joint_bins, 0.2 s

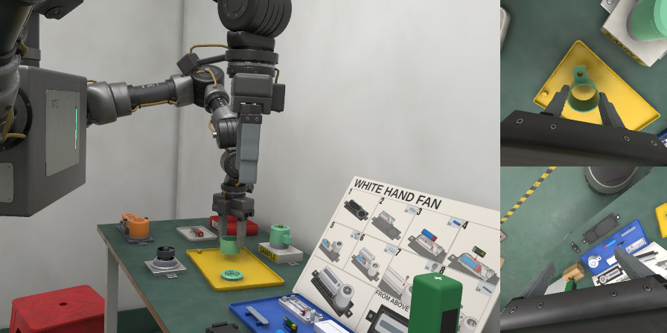R joints -34 141 42 97 -79 39 135, 496 -393 330, 0 0 -100, 0 100 0, 110. L joints 107 21 -127 105 -57 7 36, 509 189 53, 0 0 -100, 70 -71 0, 54. Torso joints 687. Camera 454 -1014 414, 8 99 -13, 100 -7 6

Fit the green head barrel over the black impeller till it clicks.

128 128 128 128 128 128 128 255 141 127 125 136 131 135 87 100 129
